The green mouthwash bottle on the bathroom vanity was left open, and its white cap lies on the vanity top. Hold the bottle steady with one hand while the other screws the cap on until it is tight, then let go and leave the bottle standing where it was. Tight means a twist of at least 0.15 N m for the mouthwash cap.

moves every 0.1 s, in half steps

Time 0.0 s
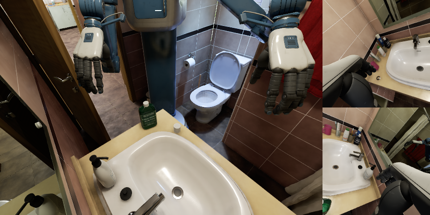C543 R433583389499600500490500400136t521485675i530648677m506649678r482650673l460647646e409609480 L582581351500600500510500599136t521515675i530352677m506351678r482350673l460353646e638564470

R497498503 L499496504
hold
Li501500500m501500500r500515502l500503502
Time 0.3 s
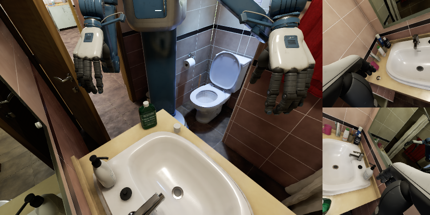C543 R433583389499600500490500400136t521485675i530648677m506649678r482650673l460647646e409609480 L582581351500600500510500599136t521515675i530352677m506351678r482350673l460353646e638564470

Li503500500m502500500r501559491l502531509
R499498502 Lm503500500r502584458l509576494
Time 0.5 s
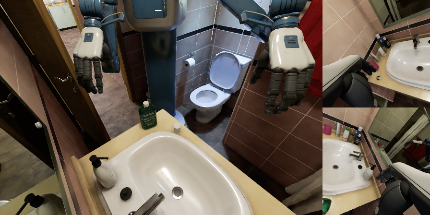C543 R433583389499600500490500400136t521485675i530648677m506649678r482650673l460647646e409609480 L582581351500600500510500599136t521515675i532352677m507351678r483390671l461372653e638564470

Li503499500r503573424l511587455
Lr501535433l506556432
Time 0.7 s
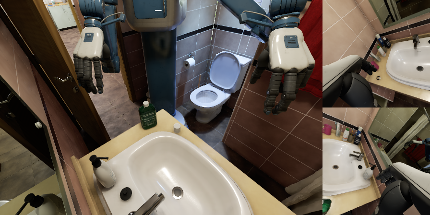C543 R434583389499600500490500400136t521485675i530648677m506649678r482650673l460647646e409609480 L582581351500600500510500599136t521516675i533351677m509351678r485442615l469441624e638564470

Lr501508468l502517450
Lr501500496l501500480
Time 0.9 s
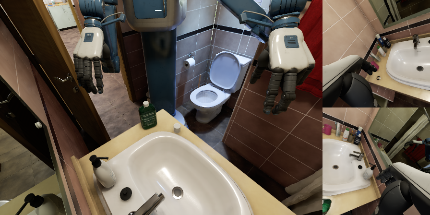C543 R434583389499600500490500400136t521485675i530648677m506649678r482650673l460647646e409609480 L582581351500600500510500599136t521516675i534352677m509351678r485444598l469445590e638564470

Lr501500497l501499494
R497494503 L497492503r501499495l501499496
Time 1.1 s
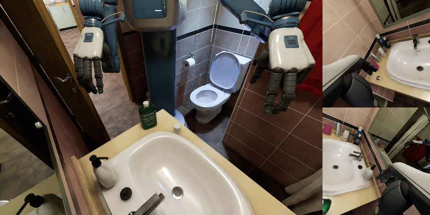C543 R434583389499600500490500400136t521485675i530648677m506649678r482650673l460647646e409609480 L582581351500600500510500599136t521516675i534352677m509351678r486444597l470445587e638564470

R497480503e501482498 L497478503r500499495l500499496e496484494
R499462504e501462498 L499460504e498466495
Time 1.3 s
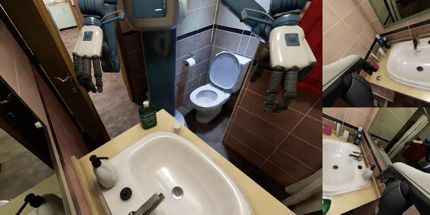C543 R433580388499600500490500400136t521485675i530648677m506649678r482650673l460647646e409608479 L582579351500600500510500599136t521516675i534352677m509351678r486443594l470445585e638563469

R499446504e502450494 L499446504e498452495
R498442506e502450488 L499442504e499452491
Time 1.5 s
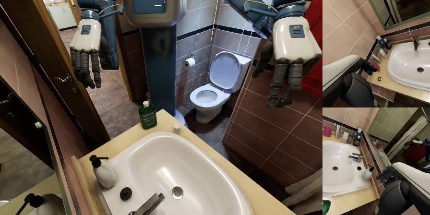C543 R434575389499600500490500400136t521485675i530648677m506649678r482650673l460647646e410603479 L582573351500600500510500599136t521516675i534352677m509351678r486443594l470445585e638558469

R497448503e502452490 L497448503e497456492
R497454501e500454494 L497452501e496458494
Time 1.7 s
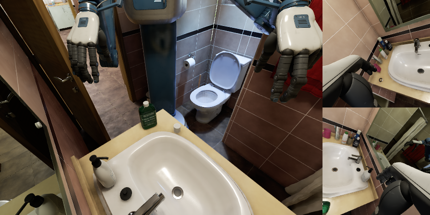C543 R433569389499600500490500400136t521485675i530648677m506649678r482650673l460647646e410598478 L582568351500600500510500599136t521516675i534352677m509351678r486443594l470445585e638553469

R497462501e499458502 L497462503e496462499
R497474501e498466510 L499472504e496468500
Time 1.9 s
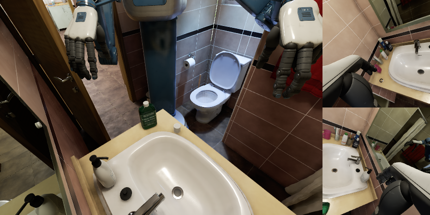C543 R433566388499600500490500400136t521484675i530648677m506649678r482650673l460647646e410594478 L582564351500600500510500599136t521516675i534352677m509351678r486443594l470445585e638549469

R499490504
hold
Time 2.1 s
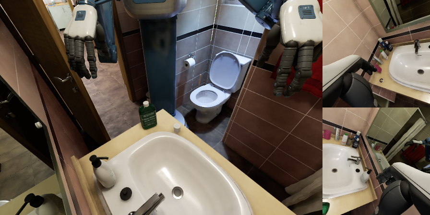C543 R433565389499600501490500400136t521484675i530648677m506649678r482650673l460647646e409591480 L582564351500600500510500599136t521516675i534352677m509351678r486443594l470445585e638547470

hold
hold
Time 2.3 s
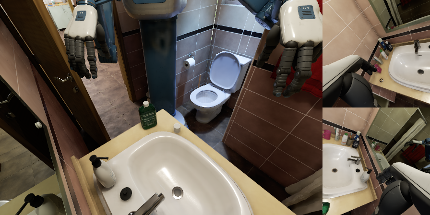C543 R434565389499600500490500400136t521484675i530648677m506649678r482650673l460647646e409592480 L582564351500600500510500599136t521516675i534352677m509351678r486443594l470445585e638547470

hold
R499508508496500494500t500502500i500499500r500499500l500499500e493506519 L486506508500496500500t500497501i500504501m500503500
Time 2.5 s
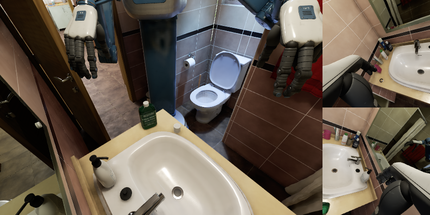C543 R434565388499600500490500400136t521485675i530648677m506649678r482650673l460647646e409592480 L582564351500600500510500600136t521516675i534352677m509351678r486443594l470445585e638547470

R502520516494500489500t500507502i500497501m500498500e482512547 L473516515500492500500t500493502i500507501m500507500
R503534527489500483500t500503501i500498501e469518580 L454530525500490500500t500490501i500509500m500510500
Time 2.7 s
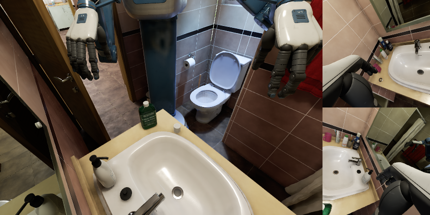C543 R435568390504600498490498400136t521488676i530647677m506648678r482649673l460646646e408593484 L579567352499600500506500600132t522511676i533362680m509356678r486443594l470445585e637548470

R505542532485502477500t500499500i500501500m500499500e462520603 L444538530499486497500t500489501i500506499m500511500
R509550533485502473500i500501500e479522622 L438546532499484497500t500490500i500503498m500511500
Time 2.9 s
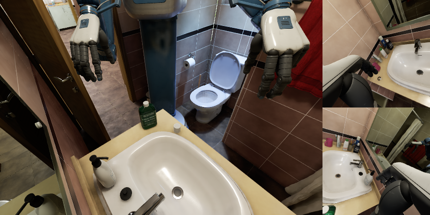C543 R436573393511599493490494401136t521487676i530647678m506648678r482649673l460646646e404595495 L573571355500600499501501600119t522504677i533365679m509363678r486443594l470445585e634552471

R509550531485504471500e504520630 L439548530500484500500t500490500i500504499m500511500
R512552530486506471500 L442548529500484500500t500490499i500507499m500511500
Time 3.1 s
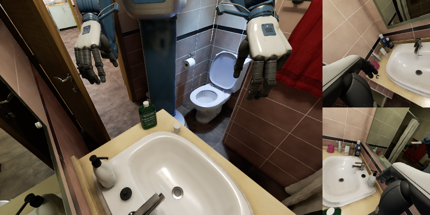C543 R437578395521597488488490401136t521486676i530646678m506648678r482649673l460646646e403597508 L567576358499600499495501600108t522498677i533367678m509370678r486443594l470445585e631556471

R514552531485506473500t500499500 L442550529500486500500t500490500i500510500m500511500
R512552530485508473500 L444550530501486498500t500490500i500510500m500511500
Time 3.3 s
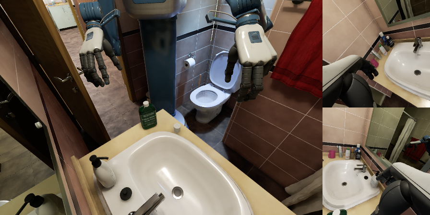C543 R440583398530594483485487402136t521486676i530645678m506648678r482649673l460646646e406598521 L561582361500600499490501599095t522492677i533374678m509377678r486443594l470445585e627561472

R509552531487508472500 L442550529501484498500t500496500i500510500m500505500
R509554531487510472500 L442548529501484498500t500497500i500504500m500505500
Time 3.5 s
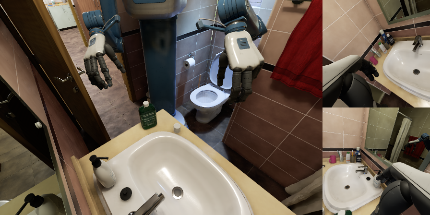C543 R442588400538590478481484403136t521485676i530645678m506648678r482649673l460646646e408597534 L556587364500600499484501599086t522488677i533380678m509381678r486443594l470445585e622566473

R510556530487512472500 L440550528500484500500t500498500i500505500
R510556530487514472500 L442550529500484500500t500497500
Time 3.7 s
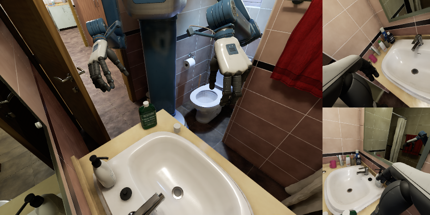C543 R443594403546585473476483405136t521486676i530645678m506648678r482649673l460646646e412595546 L550592366500600499478501598083t522487677i533381678m509383678r486443594l470445585e617570474

R512556530487514472500 L444552530500486500500t500496500
R511556528487514472500 L444552528501486498500t500492500i500503500m500505500r500500498l500500499
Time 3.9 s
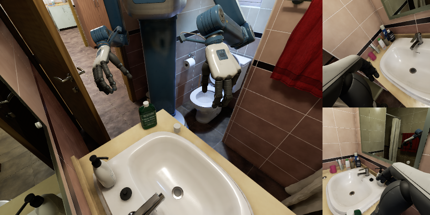C543 R445599405553578467470481407136t521486676i530645678m506648678r482649673l460646646e415592557 L544598369500600499473501596080t522485677i533383678m509383678r486443594l470445585e612575475

R513556527487516472500 L444554528501484498500t499500500i500501500m501500500r500500499l501500500
R513558527489516472500 L444556528501484498500t499500500
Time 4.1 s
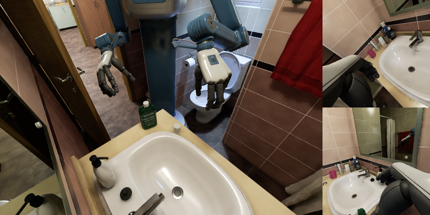C543 R447604407558571461463481409136t521486676i530645678m506648678r482649673l460646646e418589566 L539604372500600499467501594076t521482677i533384678m509385678r486443593l470445584e606579476

R513558527489518472500 L447556527500484500500t500502500m500498500r500500501e451532511
R513558527487518472500 L449556527500484500500
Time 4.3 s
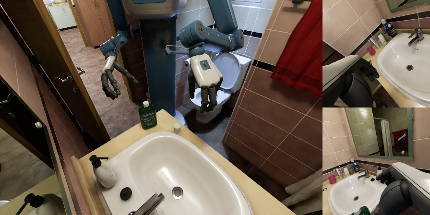C543 R448610409562564455456481412136t521486676i530645678m506648678r482649673l460646646e421586573 L534610374500600499461500592078t521483677i533384678m509384678r486443594l470445585e601582478

R516558525487520472500 L449556526500484500500
R516558525489520472500 L449556526500486500500
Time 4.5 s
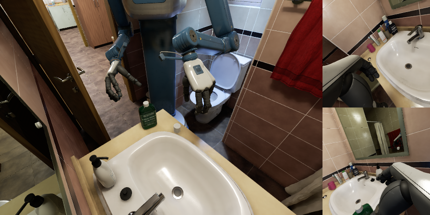C543 R450616412565555448448482416136t521486676i530645678m506648678r482649673l460646646e423583578 L529616377500600500456500590078t521483677i533384678m509384678r486443594l470445585e595585480

R517558524489522472500 L451558526500486500500
R517558522489522472500 L454562525500484500500
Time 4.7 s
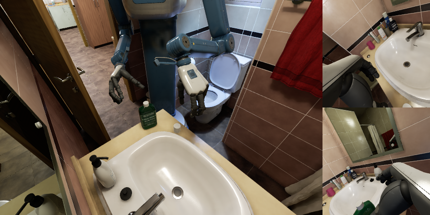C543 R452621413566547441440484421136t521486676i530645678m506648678r482649673l460646646e423581581 L524622379500600500452500588078t521483677i533384678m509384678r486443594l470445585e590588482

R518560520489524472500 L455564523501484498500
R520560516487524473500 L458564520501484498500e452518514
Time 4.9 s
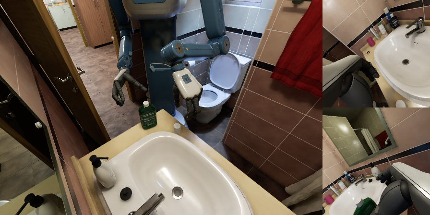C543 R454627415564537433432487427136t521486676i530645678m506648678r482649673l460646646e423580582 L519629381500600500447500585078t521483677i533384678m509384678r486443594l470445585e584591484

R522560515487526473500 L460566521500484500500e456516515
R522560510487526473500 L467568519498484499500
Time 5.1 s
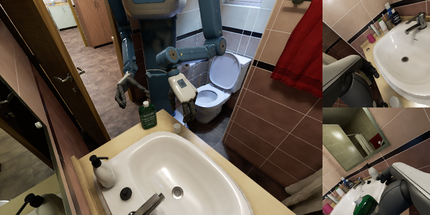C543 R456633416561528426425490435136t521486676i530645678m506648678r482649673l460646646e421581581 L515636383500600500442500581078t521483677i533384678m509384678r486443594l470445585e579593486

R523558507489526474500 L469570518500486500500
R521554502488524476500 L478566513500486500500
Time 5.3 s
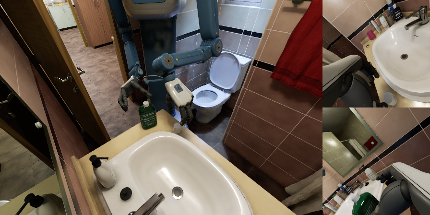C543 R458638416556519419418495443136t521486676i530645678m506648678r482649673l460646646e422583578 L512643384500600500438500578078t521483677i533384678m509384678r486443594l470445585e574594488

R520546497489522479500 L484560509500486500500
R516534493491518486500 L492546505498490499500
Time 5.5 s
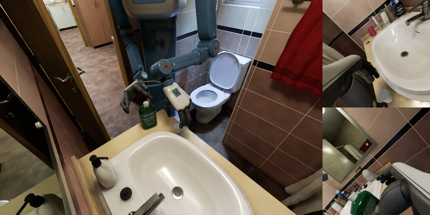C543 R459643415550511414414498449136t521486676i530645678m506648678r482649673l460646646e425585573 L511650385501600501434500575078t521483677i533384678m509384678r486443594l470445585e570595489

R511520494495512492500 L497530503498494499500e493502502
R504508495
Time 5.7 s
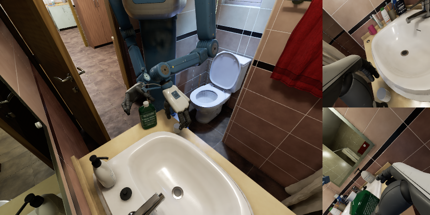C543 R460644414547508412412499453136t521486676i530645678m506648678r482649673l460646646e428587570 L511653385501600500432500574078t521483677i533384678m509384678r486443594l470445585e569596490

R502502501501500498500 L501502503
hold
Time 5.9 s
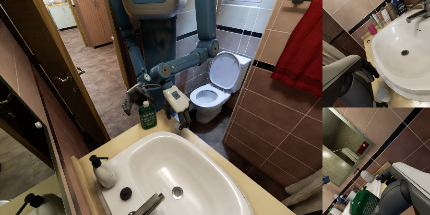C543 R460645414547508412412500453136t521486676i530645678m506648678r482649673l460646646e428587570 L511653385501600500432501574078t521483677i533384678m509384678r486443594l470445585e569596489

hold
hold
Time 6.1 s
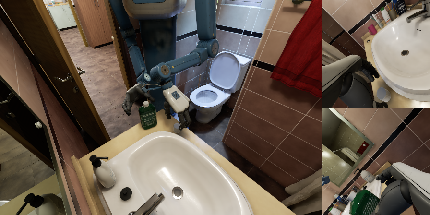C543 R460644414547508412412500452136t521486676i530645678m506648678r482649673l460646646e428587570 L511653385501600500432501574078t521483677i533384678m509384678r486443594l470445585e569596490

hold
L499496502
R497498503
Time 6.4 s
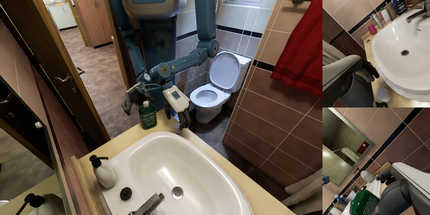C543 R460644414547508412412500452136t521486676i530645678m506648678r482649673l460646646e428587570 L511653385501600500432501574078t521483677i533384678m509384678r486443594l470445585e569596490

hold
hold
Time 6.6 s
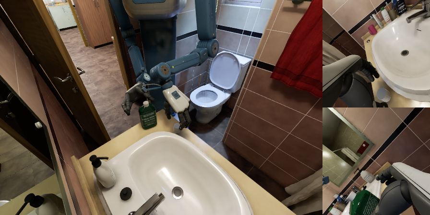C543 R460644414547508412412500452136t521486676i530645678m506648678r482649673l460646646e428587570 L511652385501600500432501574078t521483677i533384678m509384678r486443594l470445585e569596490

hold
R515502489 L506516507
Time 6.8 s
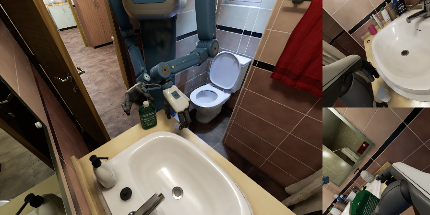C543 R460644414547509412412500452136t521486676i530645678m506648678r482649673l460646646e428587570 L511652385501600500432501574078t521483677i533384678m509384678r486443594l470445585e569596490

R529504475 L513536511
R539504459e525516458 L513552511
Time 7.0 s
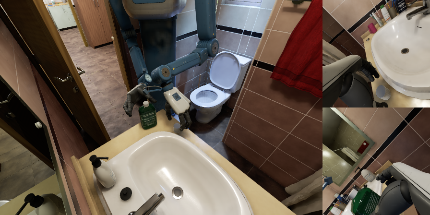C543 R463645411547508412412500452136t521486676i530645678m506648678r482649673l460646646e430588567 L512657386501600500432500574078t521483677i533384678m509384678r486443594l470445585e570596491

R538502452e509520450 L509550505
R533500453e497522447 L503540503
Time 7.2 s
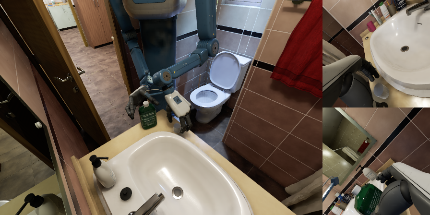C543 R467646406547508412412500453136t521486676i530645678m506648678r482649673l460646646e431590562 L513663387501600500432500574078t521483677i533384678m509384678r486443594l470445585e570596492

R525500456e495518453 L499526504
R519498469e500512466 L497510503
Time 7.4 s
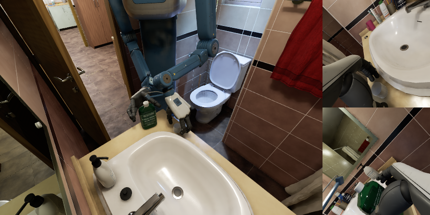C543 R470646401547508412412500453136t521486676i530645678m506648678r482649673l460646646e431592557 L513665387501600500432500574078t521483677i533384678m509384678r486443594l470445585e570596492

R512498481e504506478
R505498493e504502491
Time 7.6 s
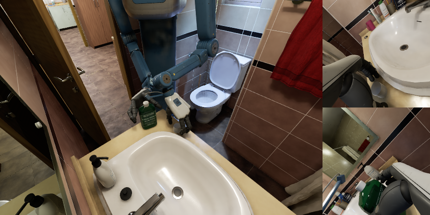C543 R471646399547508412412500453136t521486676i530645678m506648678r482649673l460646646e431593555 L513665387501600500432500574078t521483677i533384678m509384678r486443594l470445585e570596492

Re503502497
hold
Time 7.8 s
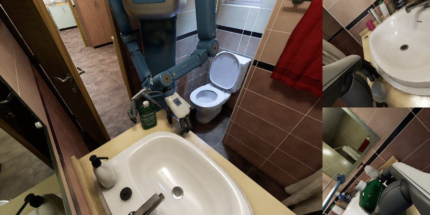C543 R471646399547508412412500452136t521486676i530645678m506648678r482649673l460646646e431593555 L513665387501600500432501574078t521483677i533384678m509384678r486443594l470445585e570596492

hold
Rt500504501i500499500m500498500r500498500 L499498502t500498500i500502500m500502500
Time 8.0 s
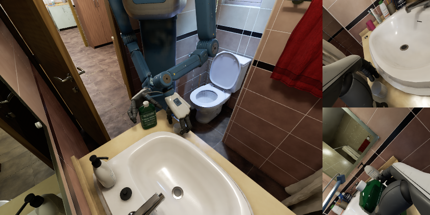C543 R471646399547509412412500452136t521486676i530645678m506648678r482649673l460646646e431593555 L513665387501600500432500574078t521483677i533384678m509384678r486443594l470445585e570596492

Rt500507501i500497500m500495500r500495500l500498502 Lt500495500i500505500m500505500
hold
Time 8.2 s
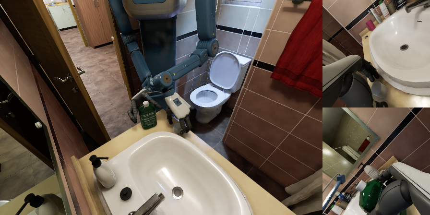C543 R471646399547509412412500452130t521490676i530639680m506645678r482645673l460646647e431593555 L513665387501600500432500574072t522480677i533387678m509387678r486443594l470445585e570596492

Rm500495500r500495500 Lt500495500i500505500m500505500
Rm500495500r500495500 Lt500496500i500505500m500505500
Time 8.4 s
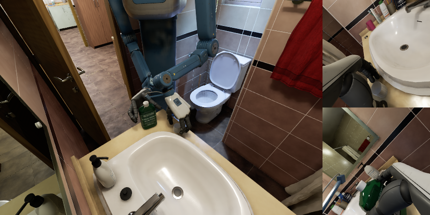C543 R471646399547509412412500452125t521492676i529636680m506642678r482643673l460644648e431593555 L513665387501600500432500574067t522478677i533390678m509390678r486443594l470445585e570596492

Rm500495500r500495500l500498501 Lt500496500i500505500m500505500
Ri500510497m500495500r500495500 Lt500496500i500505500m500505500
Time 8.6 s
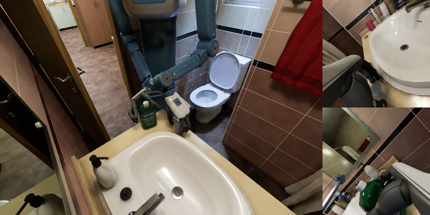C543 R471646399547509412412500452122t521494678i529636680m506639678r482639673l460643648e431593555 L513665387501600500432500574061t522476677i533393678m509393678r486443594l470445585e570596492

Rm500495500r500495500 Lt500496500i500505500m500505500
Rt500494499m500495500r500495500 Lt500496500i500505500m500505500
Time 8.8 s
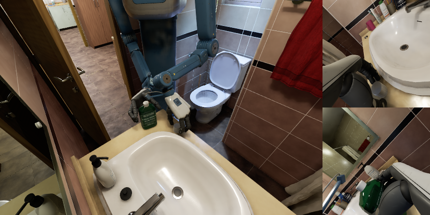C543 R471646399547509412412500452124t521493677i529641679m506636678r482636673l460642648e431593555 L513665387501600500432500574056t522473677i533396678m509396678r486443594l470445585e570596492

Rm500495500r500495500 Lt499496500i500505500m500505500
Rm500495500r500495500 Lt499495500i500505500m500505500
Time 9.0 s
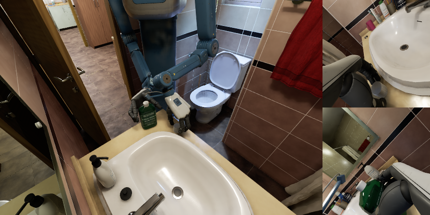C543 R471646399547509412412500452127t521488676i529641679m506632678r482633673l460642648e431593555 L513665387501600500432500574050t521471677i533399678m509399678r486443594l470445585e570596492

Rm500495500r500495500 Lt500495500i500505500m500505500
Rm500495500r500495500l500503498 Lt500495500i500505500m500505500
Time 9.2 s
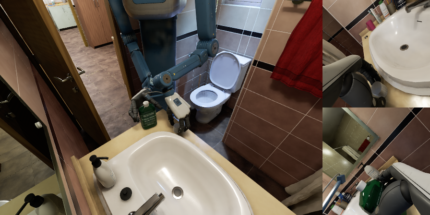C543 R471646399547509412412500452126t521488676i529641679m506629678r482630673l460642648e431593555 L513665387501600500432500574044t521468677i533402678m509402678r486443594l470445585e570596492

Rm500495500r500495500 Lt500495500i500505500m500505500
Rm500495500r500495500l500504498 Lt500495500i500505500m500505500
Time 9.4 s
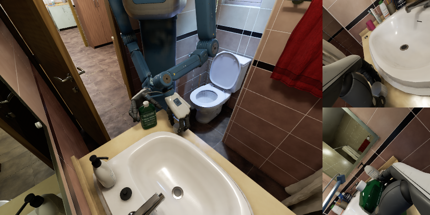C543 R471646399547509412412500452124t521488676i529641679m506626678r482627673l460645647e431593555 L513665387501600500432500574038t521465677i533405678m509405678r486443594l470445585e570596492

Rm500495500r500495500l500503499 Lt500495500i500505500m500505500
Rm500495500r500495500 Lt500494500i500505500m500505500
